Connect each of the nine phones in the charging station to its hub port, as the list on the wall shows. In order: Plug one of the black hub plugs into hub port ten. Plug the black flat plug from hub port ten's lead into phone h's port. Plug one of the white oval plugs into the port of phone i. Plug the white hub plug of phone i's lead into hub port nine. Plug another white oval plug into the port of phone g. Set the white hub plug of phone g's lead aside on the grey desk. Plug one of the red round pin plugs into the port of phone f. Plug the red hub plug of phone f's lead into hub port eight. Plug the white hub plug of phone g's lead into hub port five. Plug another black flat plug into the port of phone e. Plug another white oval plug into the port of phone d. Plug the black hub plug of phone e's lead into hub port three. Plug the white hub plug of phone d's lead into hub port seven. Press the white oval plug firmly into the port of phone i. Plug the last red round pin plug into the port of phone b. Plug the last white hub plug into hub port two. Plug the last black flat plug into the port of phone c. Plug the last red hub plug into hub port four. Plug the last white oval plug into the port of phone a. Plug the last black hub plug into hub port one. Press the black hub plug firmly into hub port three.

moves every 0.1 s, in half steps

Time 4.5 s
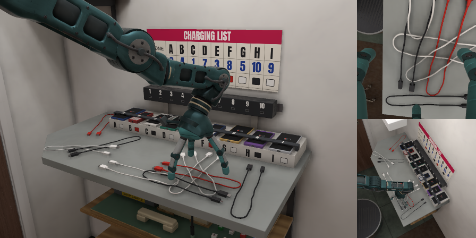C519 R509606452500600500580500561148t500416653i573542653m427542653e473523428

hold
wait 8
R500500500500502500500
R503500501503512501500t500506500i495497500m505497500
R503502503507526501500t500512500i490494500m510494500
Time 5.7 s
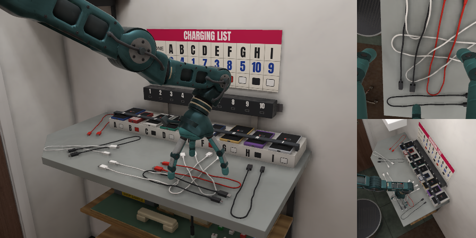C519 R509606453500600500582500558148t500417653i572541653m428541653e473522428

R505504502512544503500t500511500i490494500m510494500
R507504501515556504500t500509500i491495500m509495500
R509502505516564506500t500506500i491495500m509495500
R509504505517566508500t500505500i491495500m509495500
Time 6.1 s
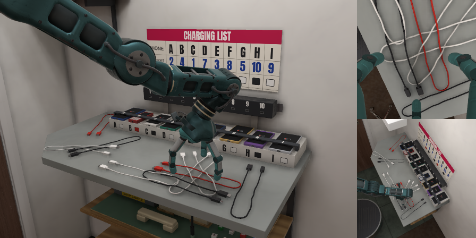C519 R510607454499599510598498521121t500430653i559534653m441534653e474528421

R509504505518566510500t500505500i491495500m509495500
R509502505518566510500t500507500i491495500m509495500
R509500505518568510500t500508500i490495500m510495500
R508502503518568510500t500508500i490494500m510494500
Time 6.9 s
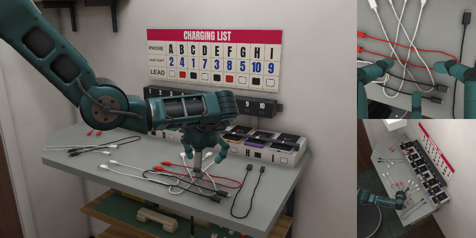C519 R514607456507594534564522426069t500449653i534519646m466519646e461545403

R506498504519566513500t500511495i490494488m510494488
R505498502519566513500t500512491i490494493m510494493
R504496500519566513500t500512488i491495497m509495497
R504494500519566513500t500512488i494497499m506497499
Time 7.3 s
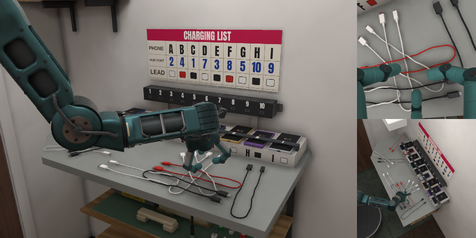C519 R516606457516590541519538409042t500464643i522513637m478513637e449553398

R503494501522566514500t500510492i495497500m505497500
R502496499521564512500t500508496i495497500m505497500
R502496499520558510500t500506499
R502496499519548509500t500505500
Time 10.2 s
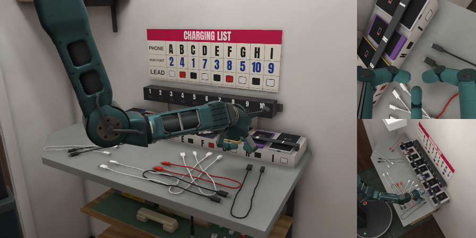C519 R545604478532583546461556427022t500481636i516509636m484509636e459559415

R484500485498500505500
R470500472496500511500
R463498468496500511500
R468498473496500511500
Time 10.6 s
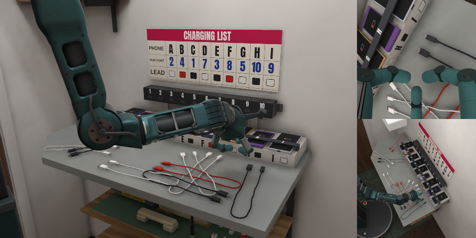C519 R540604473527585544458552426022t500481636i516510636m484509636e454560413

R481500482
hold
R500500500
hold
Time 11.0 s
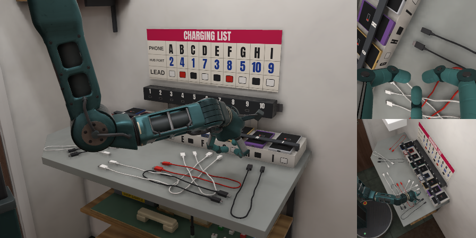C519 R537604471525587543456550425022t500481636i516510636m484509636e453560412

R503502501t500498500i502501500m498501500
R512508508500502500500
R527518516
R542530525500506500500
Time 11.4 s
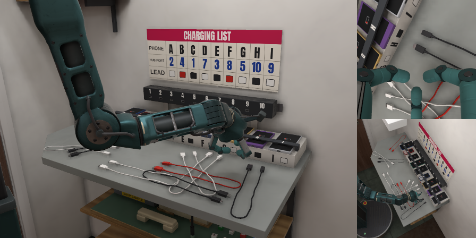C519 R539605472525587543455550426025t500479636i518510636m482510636e456560413

R551538529500512500500
R548542527499516498500
R540542524499518498500
R527540516499514498500
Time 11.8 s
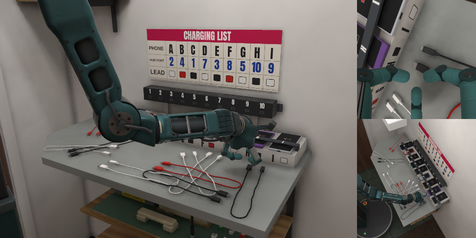C519 R550615478530587540448550431026t500479636i518511636m482511636e465557418

R516538510499508498500
R509532505
R503524503500500500500
R502512499500484500500
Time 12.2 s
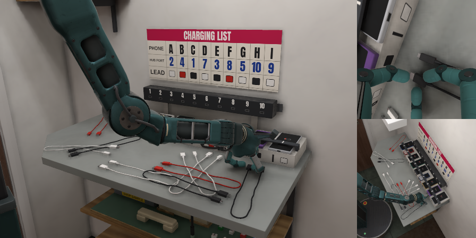C519 R553622480531587539446550432026t500479636i518511636m482511636e469556420

R499506498500466500500
R502500499500458500500
R502500499500460500500
R502502499501480502500
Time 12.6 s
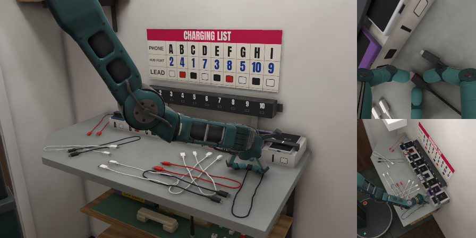C519 R553622480520587545466550420026t500479636i518511636m482511636e479552421

R500506500501500502500t500503500i498499500m502499500
Rt500506500i496498500m504498500
Ri496498500
Rt500504500i496498500m504498500
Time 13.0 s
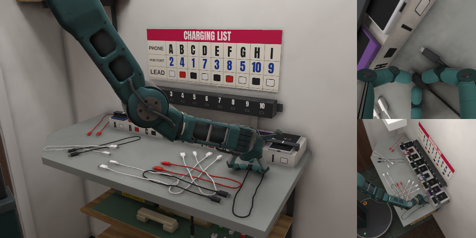C519 R552623480520587546466550420018t500484636i516509636m484509636e480551421

Rt500504500i499500500m502499500
Rm499500500
Rt500504500
Rt500504501
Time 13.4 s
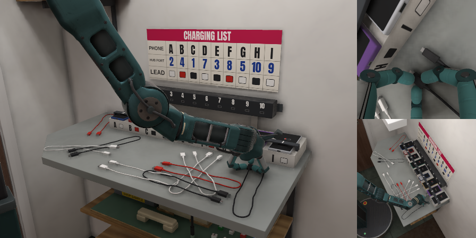C519 R553623480519587546466550420015t500488636i515509637m484509637e480551421

Rt500504500
Rt500504500
Rt500505500
Rt500501499i498499499m502499499
Rt500502498i495497497m505497497
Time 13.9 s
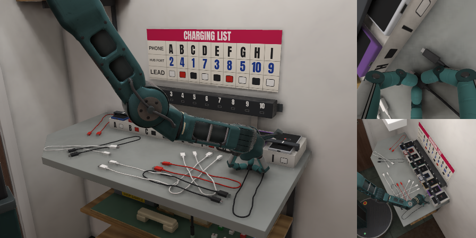C519 R553623480520587546466550420012t500493636i515509636m484509636e480551421

hold
Rt500502498i494497497m506497497
Rt500502499m506496497
Rt500502499i493496496m507496496
Rt500502499i492495495m508495495
Rt500502499
R500500500500500500500t500502499i491495494m509495494
Rt500502499i490494494m510494494
Ri489494493m511494493
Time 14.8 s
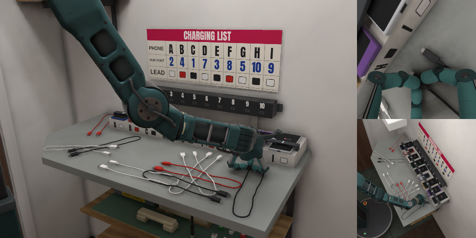C519 R553623480519587546466550420008t500498633i515508637m484509637e480551421

Rt500501499
Rt500501499i488493492m512493492
Rt500502498i488493491m513493491
Ri487493491
R500504500t500501499
R497506499
R497508497
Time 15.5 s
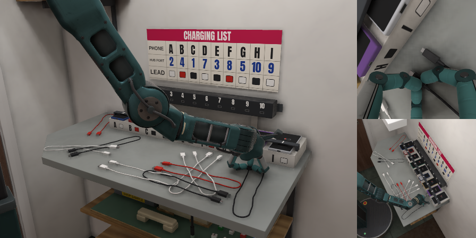C519 R553623480520587546466550420007t500500631i515508637m484509637e480551421

hold
hold
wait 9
R497502497t500501499i485492489m515491489
R497494497t500502499
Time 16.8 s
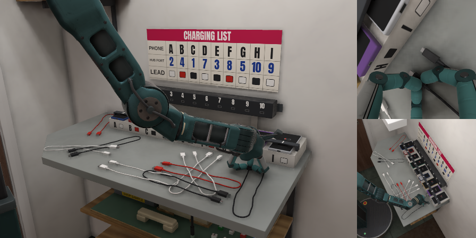C519 R553623480520587546466550420007t500500631i515508637m484509637e480551421

R497478499504500498500i485491488
R501456502507502497500
R502436508511504495500
R504418514514504491500
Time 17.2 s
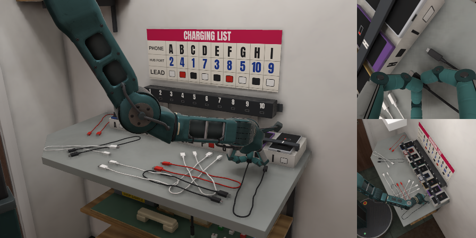C519 R553614480522584550466554423008t500502630i515508637m484509637e474554419

R506408522517504490500
R508408532517506490500
R515414546515508491500
R521426559516508492500
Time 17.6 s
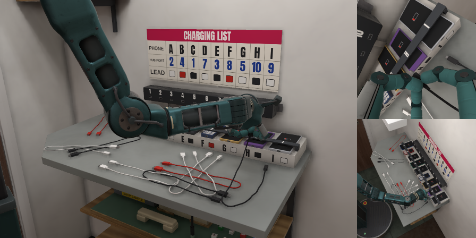C519 R555594487530576558467565432008t500502630i515508637m484509637e470556419

R530452574515510493500
R532478584509510496500
R532502580504510500500
R528518564501510502500
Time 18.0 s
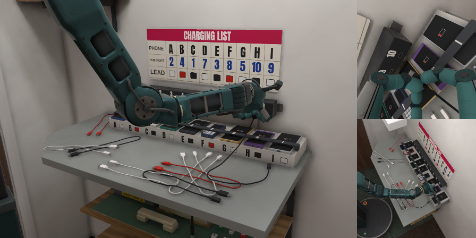C519 R562588504536571561464571439008t500502630i514508637m484509637e477551427

R522522547496510502500
R517518532
R512512521498504501500
R509508514
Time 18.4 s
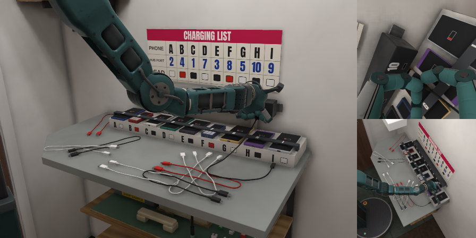C519 R566592512538572558461569440008t500502630i514508637m484509637e483547434

hold
hold
R500500500
hold
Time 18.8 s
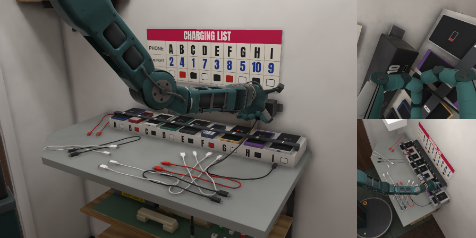C519 R566593513539572557460569440008t500502630i514508637m484509637e483546435

hold
hold
hold
hold
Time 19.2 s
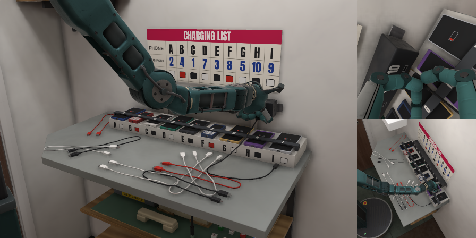C519 R566592513539572557460569440008t500502630i514508637m484509637e483546435

hold
hold
hold
R503498507496500502500
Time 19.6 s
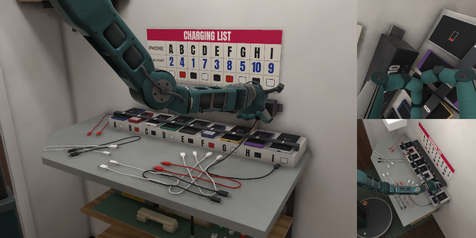C519 R566592513539572557460569440008t500502630i514508637m484509637e483546435

R506498513494502505500
R506498513
R504498509
R503498505
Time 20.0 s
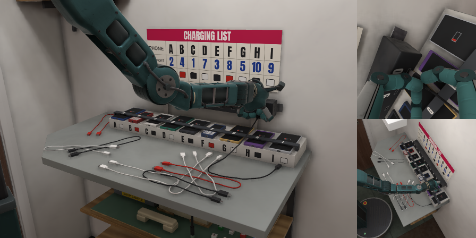C519 R567592515537575555458566438008t500502630i514508637m484509637e485544437

hold
hold
R502502499
R503502503
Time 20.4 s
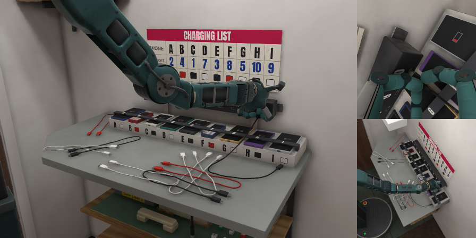C519 R568592516538575555458567438008t500502630i514508637m484509637e486543437

R504500505
R503498505
R503498505502500499500
R501496506510498493500
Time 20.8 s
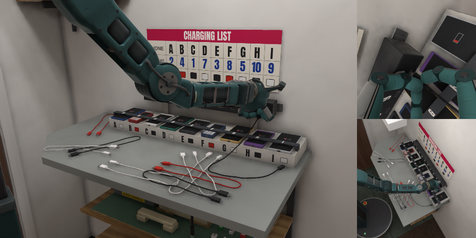C519 R568592516538574555458567439008t500502630i514508637m484509637e487542438

R500492504518498487500
R502490504524500485500
R502490504524500485500
R503492503515502489500
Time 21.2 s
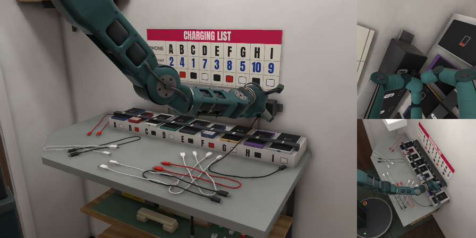C519 R568591516544561566465579449008t500502630i514508637m484509637e486544437

R504494505506502495500
hold
hold
hold
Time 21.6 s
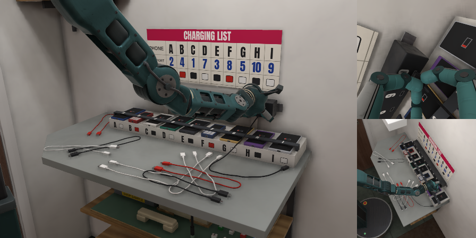C519 R568590516546559567466581452008t500502630i514508636m484509637e486543437

hold
hold
hold
hold
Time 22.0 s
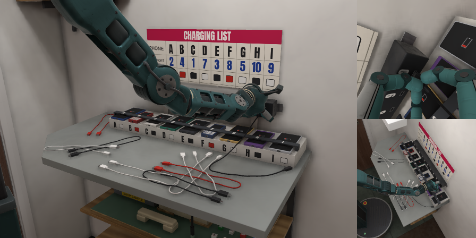C519 R568590516546559567466581452008t500502630i514508636m484509637e486543437

hold
hold
hold
hold
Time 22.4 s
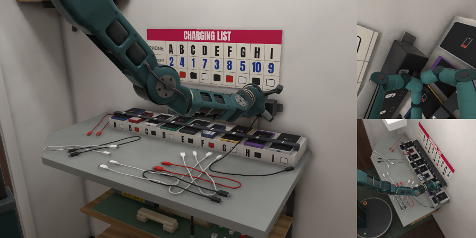C519 R568590516546559567466581452008t500502630i514508636m484509637e486543437

hold
hold
hold
hold
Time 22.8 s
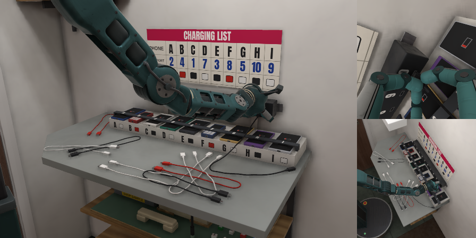C519 R568590516546559567466581452008t500502630i514508636m484509637e486543437

R503496505t500502498i481489484m520489484
R503496507t500503497i480489483m520488483
R505496511
R508494512m521488483
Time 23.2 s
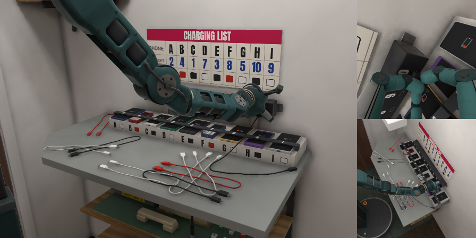C519 R568591516546559566466581451010t500504627i515508636m484509636e486543437

R509494514t500500501
R509494515t500500501
R510494517
R511494519
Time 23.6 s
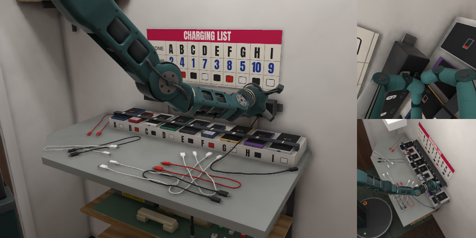C519 R569590517545559567466581451010t500504628i515508636m484509636e488542438

R510494517
hold
R506496513
hold
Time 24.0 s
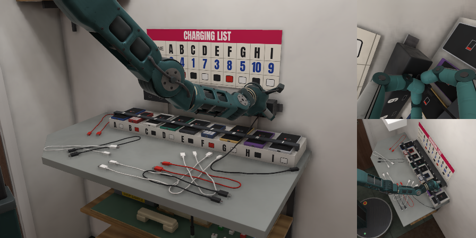C519 R570590519546559567466581452010t500505628i515508636m484509636e489540439

hold
hold
hold
hold
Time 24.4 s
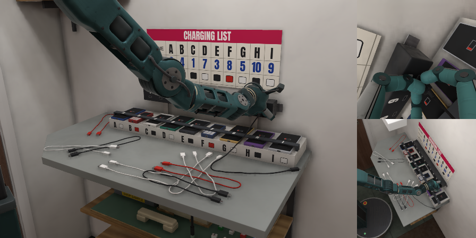C519 R570590519546559567466581452010t500505627i514508636m484509636e489540439

hold
hold
hold
R502498504i486492490m514492490
R501500502t500499500i496498498m504498498
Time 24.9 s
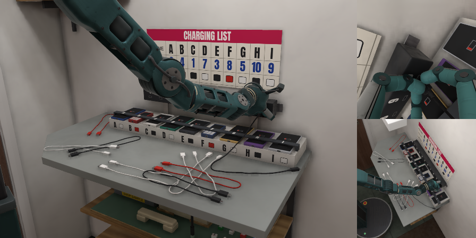C519 R570590519546559567466581452010t500505627i514508636m484509636e489540439

R500500500i501500500m499500500
Rt500498500i501501500
R496502495502498499500t500498500i502501500m498501500
R491504491504498498500t500497501i503502500m497502500
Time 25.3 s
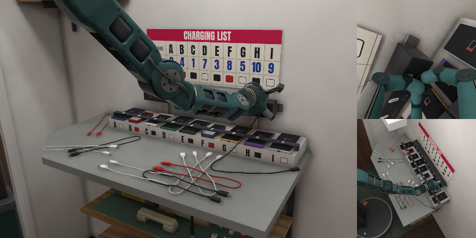C519 R570590519546558567467581452010t500504627i515509637m484509637e488541438

R490506487503498497500t500488504i506503500m494503500
R491504486503498497500t500482507m496502500
R491506486504498498500t500483507i503502500m499501500
R492506488504498498500t500489505i499500500m502499500
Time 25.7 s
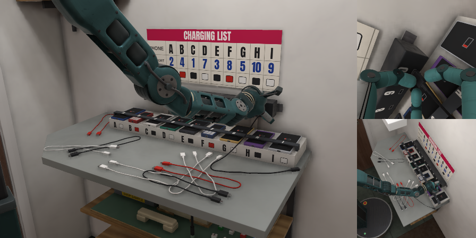C519 R568591516546556569469583454024t500487633i520512637m479512637e486544436

R492504488505498496500t500494503i497499500m503498500
R492504488i496498500m504498500
R494504492
R497500497502500499500
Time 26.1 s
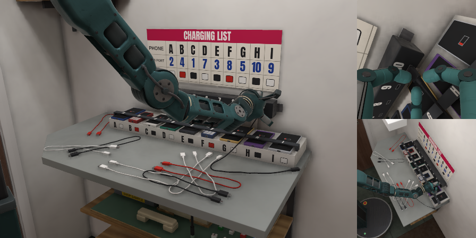C519 R566592513546553571471585455022t500482636i517510637m483510637e485545434

R500500500
Rt500502500i498499500m502499500
Rt500504500i496497500m504497500
hold
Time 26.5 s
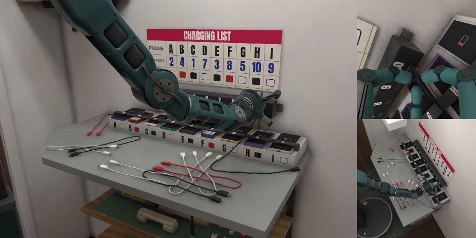C519 R566592513546553571472585456018t500483636i515509637m485509637e485545434

Rt500504500i495497500m505497500
Rt500504500i495497500m505497500
Rt500504500
Rt500504501i495497500m505497500
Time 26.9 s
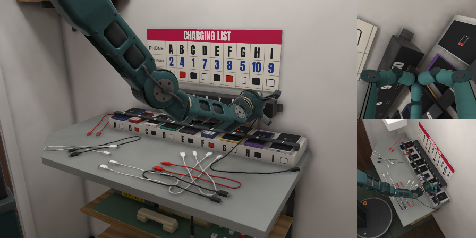C519 R566592513546553571472585456008t500488636i511506637m489506637e485545434

Rt500504500i499500499m500500499
Rt500505500
Rt500503499i498499498m502499498
Rt500502498i494497497m506496497
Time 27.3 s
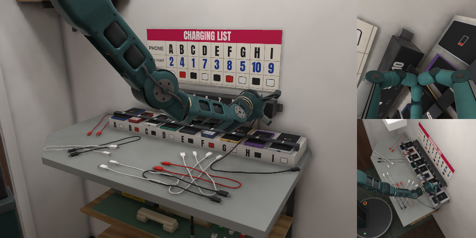C519 R566592513546553571472585456003t500493636i510506637m490506636e485545434

Ri494496497
Rm506497497
hold
Rt500502499i495497497m505497497
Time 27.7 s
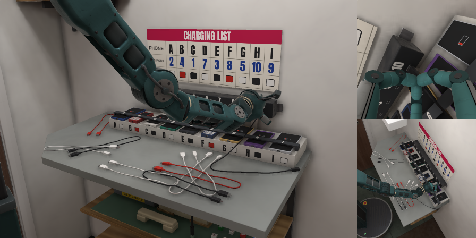C519 R566592513546553571472585456000t500493635i508504636m492504636e485545434

Rt500503498i494497496m506497496
Ri494496496
Rt500504498i493496495m507496495
Rt500504498i492496495
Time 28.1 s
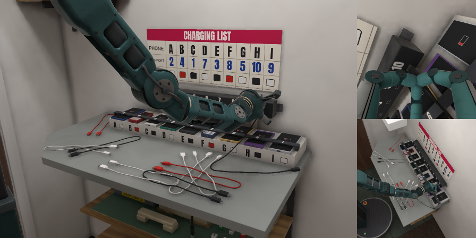C519 R566592513546553571472585456000t500494635i508504636m493504636e485545434

R502500504t500505497i491495494m508495494
R504498505i491495493m509495493
R505498506t500505496i490494493m510494493
R506498508t500506496i489494492m510494492
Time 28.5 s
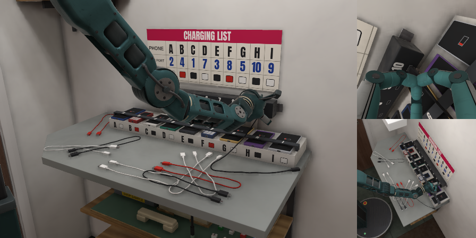C519 R566592513546553571471585456000t500494635i507504636m493504636e485545434

R507498510m511494492
R508498512t500507495i488493491m512493491
R509498514
R509498515t500507495i487492490m513493491
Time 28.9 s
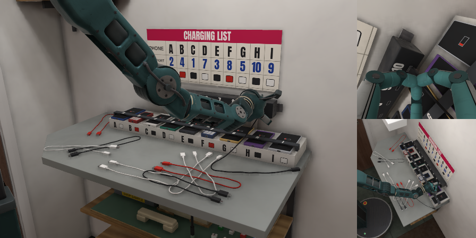C519 R567592514546553571471585456000t500494635i507504635m493504635e487544435

R509498515t500508494i486492489m513492490
R510496517m514492489
R511496519t500509494i485492489
R512496521t500509493i485491488m515491488
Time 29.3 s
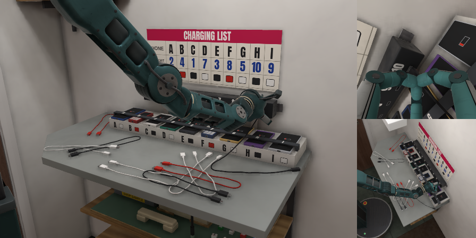C519 R567592514546553571471585456000t500494634i507504635m493504635e487543436

Ri484491487
Rt500510493m516491487
Rt500510492i483490486m516490486
Rt500511492i483490486m517490486
R509500514i482490485m518490485
